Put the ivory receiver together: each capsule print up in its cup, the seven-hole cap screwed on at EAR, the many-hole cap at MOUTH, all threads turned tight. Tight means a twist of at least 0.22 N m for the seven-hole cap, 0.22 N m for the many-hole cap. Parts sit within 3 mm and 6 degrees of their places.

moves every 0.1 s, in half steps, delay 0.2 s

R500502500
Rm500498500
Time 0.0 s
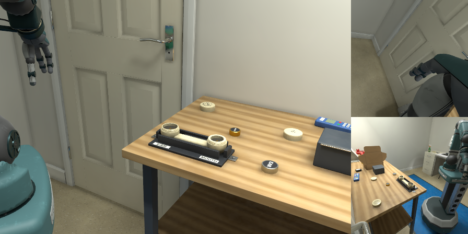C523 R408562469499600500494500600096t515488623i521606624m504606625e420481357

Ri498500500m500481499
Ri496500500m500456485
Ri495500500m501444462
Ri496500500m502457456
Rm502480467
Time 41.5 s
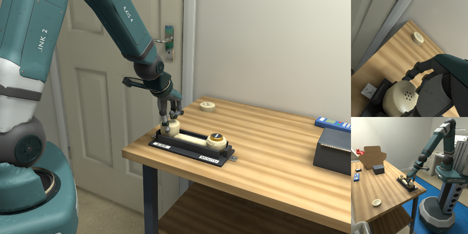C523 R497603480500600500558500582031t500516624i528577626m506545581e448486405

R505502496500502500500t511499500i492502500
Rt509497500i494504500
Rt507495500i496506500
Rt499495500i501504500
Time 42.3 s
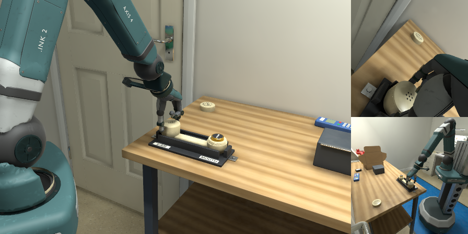C523 R497603480500600500558500581043t515507624i516585626m507545581e448486405

Rt496513501i505489499
Rt506518501i495484498
Rt511520500i492482497
Rt514514501i492486498
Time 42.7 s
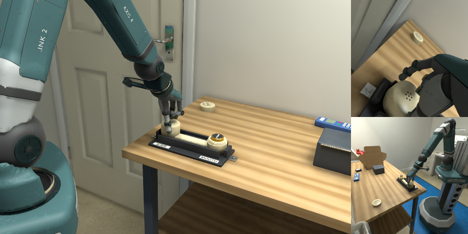C523 R497603480500600500558500581031t493515624i536577626m507545581e448486405

Rt514513500i491486497
Rt515512500i490487497
Rt516512499i489487497
Rt519513499i489487497
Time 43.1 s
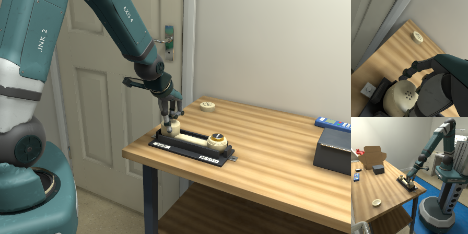C523 R497603480500600500558500581026t496519625i535574625m507545581e448486405

Rt521514498i489487497
Rt522514498i489487497
Rt522516498i490486497
Rt515517497
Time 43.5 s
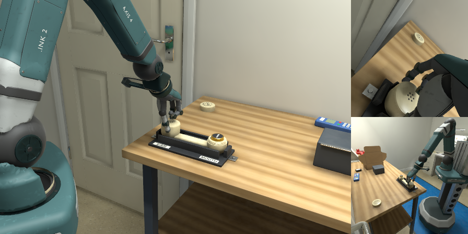C523 R497603480500600500557500582029t497516623i527576626m507545581e448486405

Rt506513498i495489498
Rt501502500i495499500
R514502490t501493500i494508500
Rt501492500
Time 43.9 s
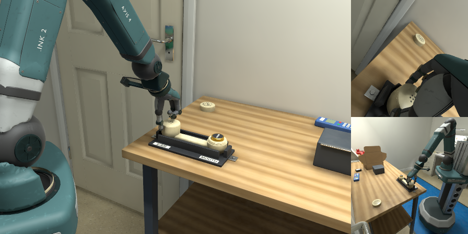C523 R496603481500600500557500582030t517516624i518577625m507545581e448486405

Rt499494500i499505500
R502502496t498497500
Rt497499500i502501500
R500502500t501500500i499500500
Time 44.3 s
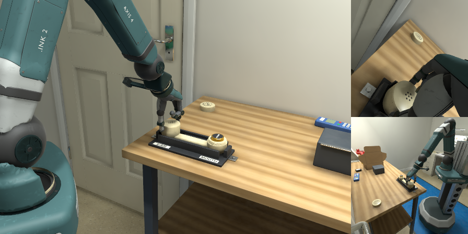C523 R498603480500600500558500581041t518508624i513585625m507545581e449486405

Rt500501500i501500500m500499498
Rt499500500i501501500m500498493
hold
R501496498t499492500i501509500
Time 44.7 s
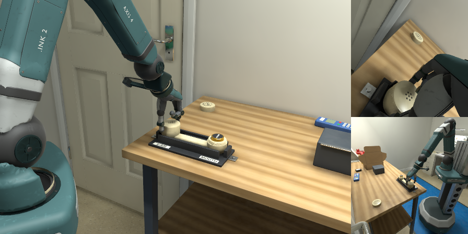C523 R497603480500600500558500581043t517508624i513585625m507545581e448486405

R501476498t499492500
R504458502503500499500
R508452511510502494500
R515458523519504490500
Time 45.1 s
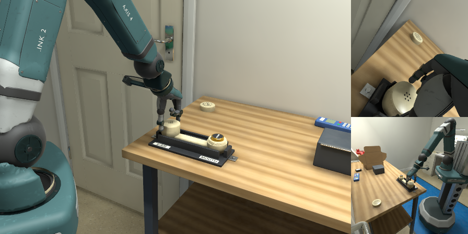C523 R497600480500600500558500581050t515502624i515592626m507543574e447486404

R521476533527506487500
R527494543529506488500
R537508560526506489500
R547514574524506492500
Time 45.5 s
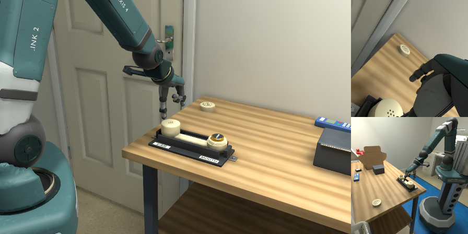C523 R501591485507599513560486579054t515500624i515594626m507543574e445484401

R552516581520506497500
R553516584512506502500
R555518585508506506500
R555518585506508510500
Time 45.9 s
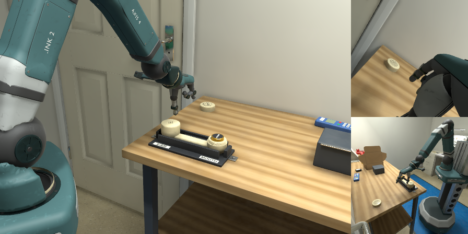C523 R509593498512595527562471573054t515500624i515594626m507543574e453490411

R557518586503510515500
R555518585502514522500
R553518580500516527500
R549514570498518526500
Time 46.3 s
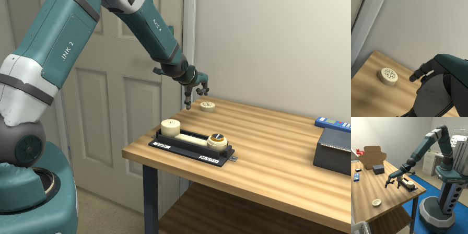C523 R522597519507595532569473567054t515500624i515594626m507543574e462501424

R542512558497516523500
R535510545499514520500
R525508533499512515500
R518506523499508511500
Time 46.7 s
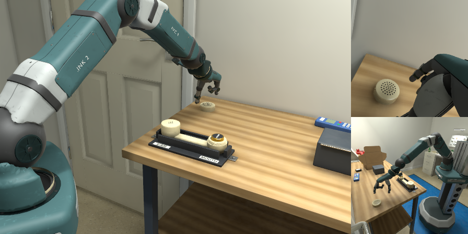C523 R532600535492595530580488559054t515500624i515594626m507543574e469515435

R508504511499504506500
R504502502
hold
hold
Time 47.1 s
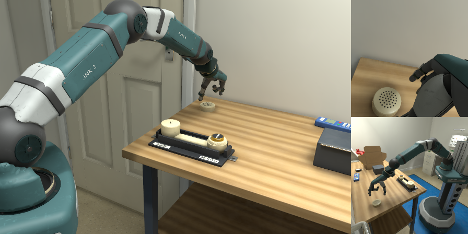C523 R535601540485595529585497553054t515500624i515594626m507543574e472523439

R495518513t500506500i500496500
R491534527500496500500
R491548527t500506500i500496500
R493550519t501506500i500496500
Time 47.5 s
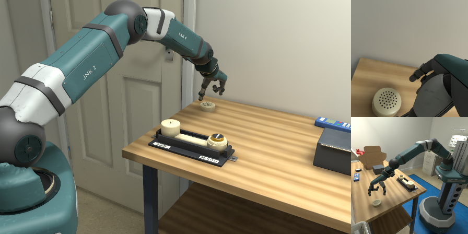C523 R535601541485594529585496553053t515501624i515594626m507543574e472524440

R496544512t500506500i500496500
R499536506501500498500t500506500i500496500
R499522502t500505500i500496500
R498508499500500500500t500504500i500496500
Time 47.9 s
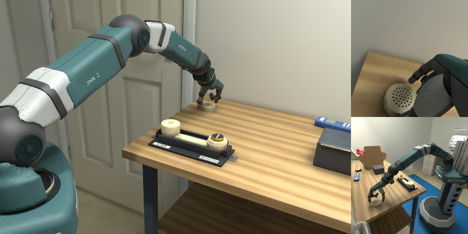C523 R533611546485595529584497555042t515508624i515588626m507543574e473532443

Rt500504500i500496500
Ri500496500
Rt500501500i500499500
Rt500506500i500494500m500500498
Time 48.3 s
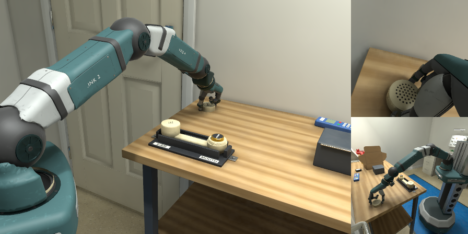C523 R533614546485595529583497555035t515513624i515583626m507543574e473533444

Rt501511499i501489499m500500497
Rt501513499i501487499m500500497
Rt501514499i501487499m500500497
Ri501487499m500500497
Rt501514498m500500497
Ri501486499m500500497
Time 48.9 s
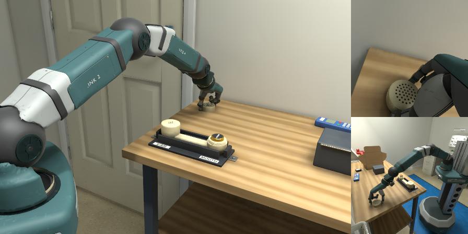C523 R533614546485595529583497555033t515514624i515582625m507543570e473533444

R500500500
R501478498m500500497
R502454492
R501442462500504500500t500513498m500500497
R500444426500506500500
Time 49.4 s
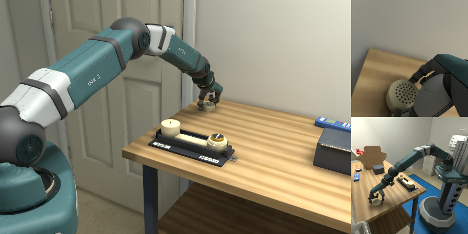C523 R533612546485595529583497555033t515515624i515582626m507543567e473532444

R501450403500508500500
R498460395500510500500m500501499
R499468394499510502500
R498470391497510501500
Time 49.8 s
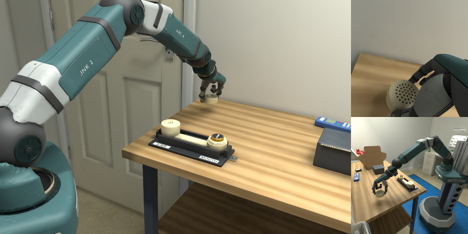C523 R533600532486594530586496552033t515514624i515582626m507543564e470516434

R499472389497510501500
R496476390497512501500
R496476390499512502500
R499476389499514502500
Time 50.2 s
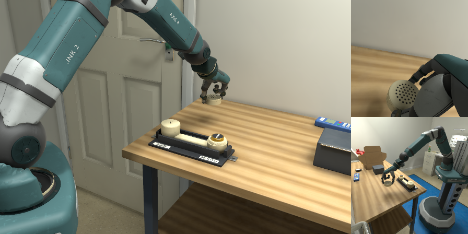C523 R533593509489594531589496545034t515514624i515582626m507544563e465500420

R499478389497514501500
R497482388497514501500
R498486386497516501500
R500488387499518502500
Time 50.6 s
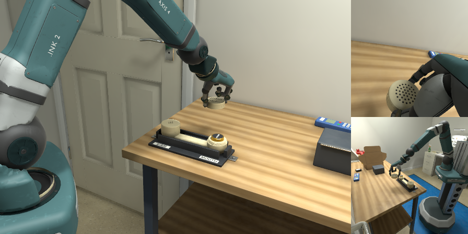C523 R532587486492594532594496535034t515514624i515582626m507544563e458490406

R501496394500516500500
R500502405498516499500
R501506424497512501500
R503508443497510501500
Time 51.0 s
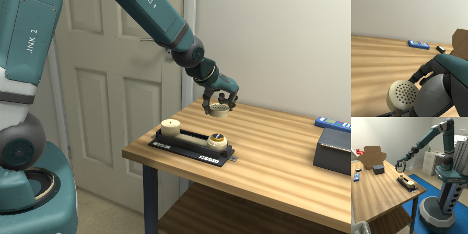C523 R532584463496594533597496523034t515514624i515582626m507544563e450484394

R503508468
R502504488
hold
hold
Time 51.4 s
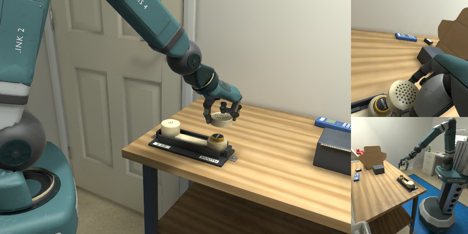C523 R532585451498594533599496516034t515514624i515582626m507544563e447482389

R500522518500496500500
R499542538500492500500
R499554540500494500500
R499554529500496500500
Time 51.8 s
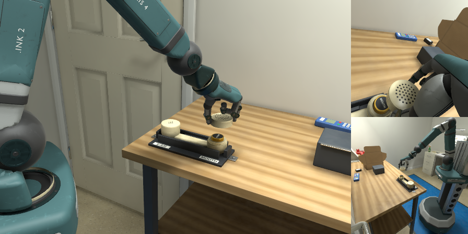C523 R532587452498595533598496517034t515514624i515582626m507544563e448483390

R497546514500498500500
R497536505
R499528502
R500524500
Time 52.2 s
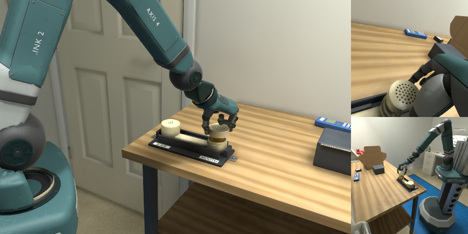C523 R532596458496595532598497521034t515514624i515582626m507544563e456486397

R500514500
hold
hold
R500504500500500500500t500511499i500490499
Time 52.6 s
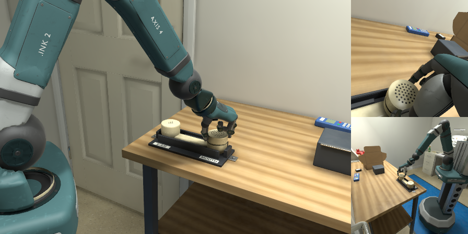C523 R531602458496595532598496521034t515514624i516581626m507544563e459488399

R500502500498498499500t500504500i500497500
R500498500490488497500t500499500i500501500
R501494503481478493500t500497500i500503500
R501480503477472492500t499495500i500505500
R496466503477472493500t499488500i500511500m500499505
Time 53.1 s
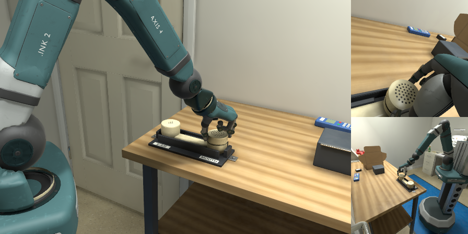C523 R531602458496596529597496525035t516513624i515582626m507544563e459488399

R475470496480472494500t500490500i500507500m500499507
R455484488483474493500t500494500m500499508
R441498483487476495500m500500506
R442510486488480496500m500500504
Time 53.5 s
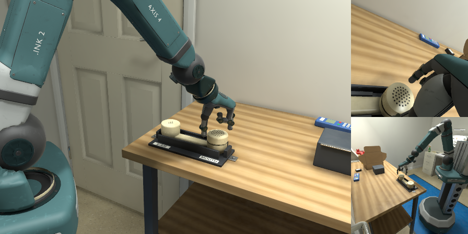C523 R529596457497599513589497545049t515503624i515592626m507543567e454486397

R470516500490482497500
R504518513490484497500
R523516516494492499500
R528516508496500503500m500500501
